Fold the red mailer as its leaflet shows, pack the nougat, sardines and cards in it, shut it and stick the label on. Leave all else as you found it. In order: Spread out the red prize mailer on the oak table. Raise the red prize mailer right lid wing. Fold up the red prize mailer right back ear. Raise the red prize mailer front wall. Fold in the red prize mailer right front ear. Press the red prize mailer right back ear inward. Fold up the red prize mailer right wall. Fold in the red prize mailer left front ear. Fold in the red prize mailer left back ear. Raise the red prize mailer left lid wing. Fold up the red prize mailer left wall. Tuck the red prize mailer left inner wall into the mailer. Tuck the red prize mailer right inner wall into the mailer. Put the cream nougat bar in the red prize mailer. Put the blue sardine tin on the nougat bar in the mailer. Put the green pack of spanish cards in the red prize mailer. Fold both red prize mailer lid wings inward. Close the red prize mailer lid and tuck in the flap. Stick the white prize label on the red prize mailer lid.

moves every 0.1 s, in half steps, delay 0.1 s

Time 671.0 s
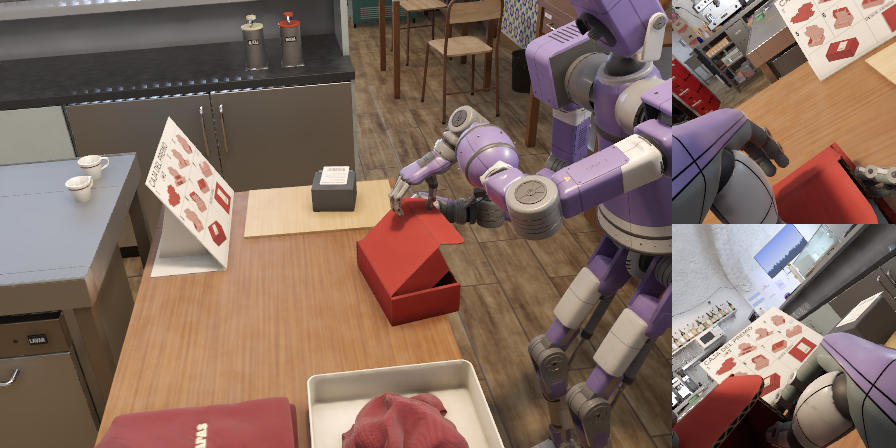C531 R528706597415517450448483584003t514533625i521553625m505551624r488547620e642702642 L534688581491600498597509523062t515490624i521413625m504414626r488413622e584655516

Rt500491500i500513501m500513501r500519502
Rt501495500m499512501r500516501 Lt500502500
Rt501500500 Lt500502500
Rr500503500 Lt500502500
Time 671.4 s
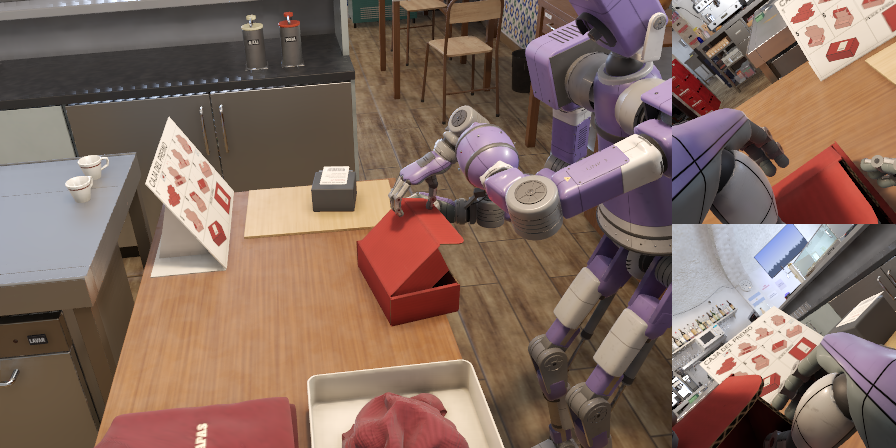C531 R528706597415517450448483583023t514526624i521565626m505564625r488564621e642702642 L534688581491600498597509523063t514491624i521413625m504414626r488413622e584655516

Lt500502500
R511502505500496500500 Lt501502500
R536508514500490500500
R547508532500486500500t500497500i500503500m500503500r500504500
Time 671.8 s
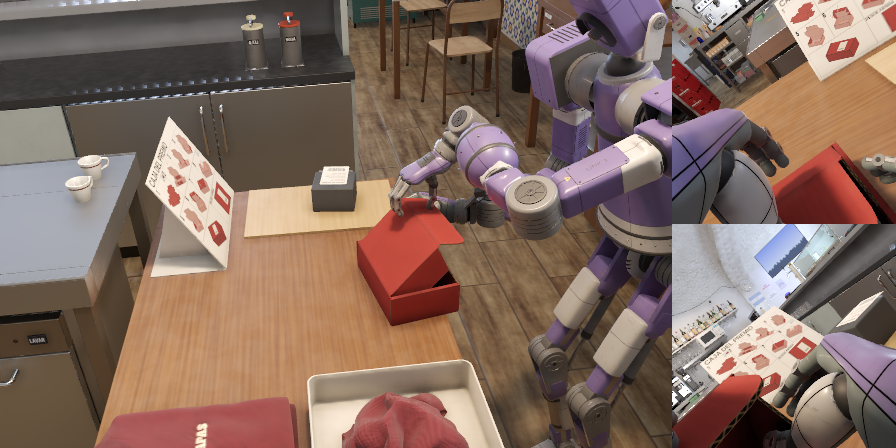C531 R530706597416517449446483582023t515528624i521566626m504566625r488566622e645700646 L534688581491600498597509523064t515493624i521413625m504414626r488413622e584655516

R536500558500490500500
R515494566504490501500t500496500i500504500m500504500r500505500
R495496555510486501500t500496500i500504500m500504500r500504500e492464573
R486500538517480498500t500496500i500504500m500504500r500503500
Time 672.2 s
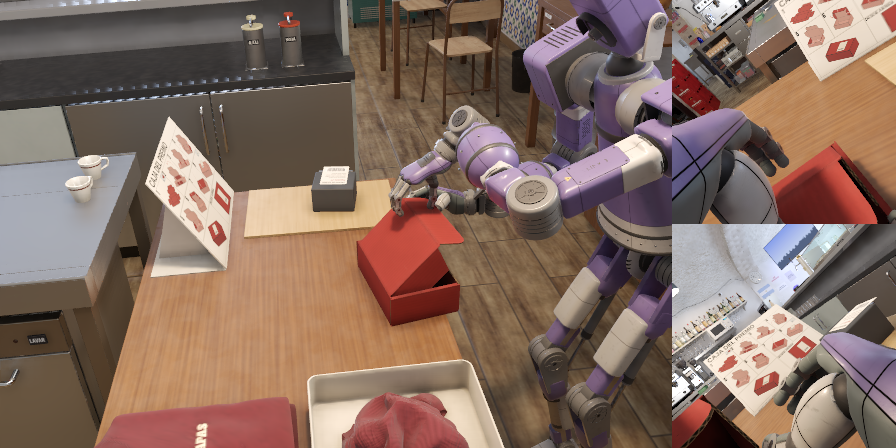C531 R536706608421518442439481577030t515524624i521569626m504569625r488570622e649693660 L534688581491600498597509523065t515494624i521413625m504414626r488413622e584655516

R480504519523476498500t500496500i500504500m500504500r500504500e476474549
R479508509527474499500t500496500i500503500m500503500e484486527
R478508506529472500500t500495500i500504500m500504500r500504500e484490520
R478508506530470498500r500503500e477488525 Lt500500501
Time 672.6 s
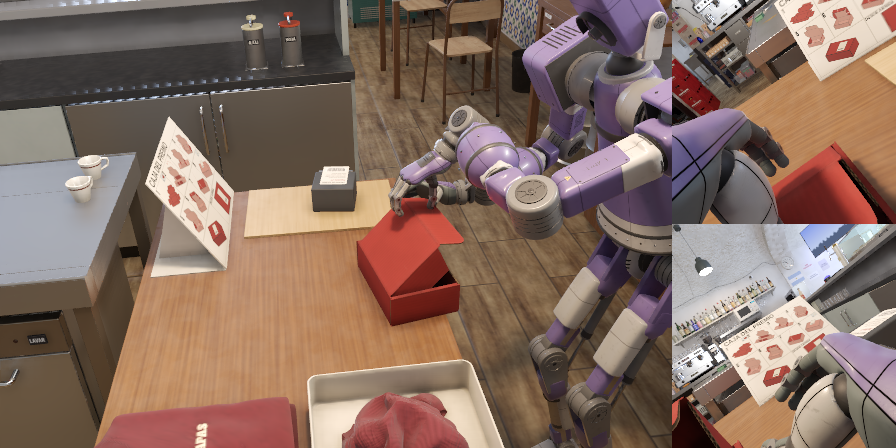C531 R533708612432529433426470561039t515520624i521574626m504574625r488575622e644689668 L534688581491600498597509523065t515494624i521413625m504414626r488413622e584655516

R478506506528472497500t500495500i500505500m500505500r500505500e466482532
R475504508527472499500
R473502507527470499500t500495500i500505500m500505500r500505500
R472502505527470499500 Lt500499500
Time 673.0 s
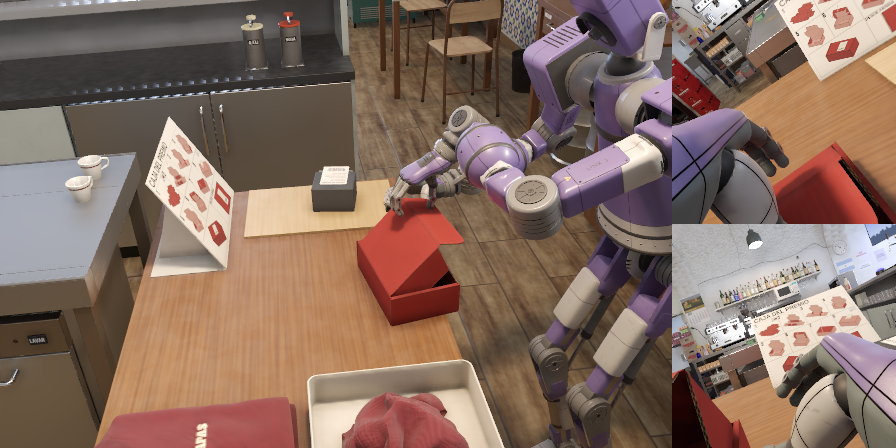C531 R528709613447544427416461537050t515515624i521579626m504579625r488580622e635683677 L534688581491600498597509523065t515494625i521413625m504414626r488413622e584655516

R472502503527470499500t500495500i500504500m500505500r500505500 Lt500499499
R472502503528472497500m500503500r500503500
R473502501530472498500t500495500i500505500m500505500r500505500
R471502498529472500500
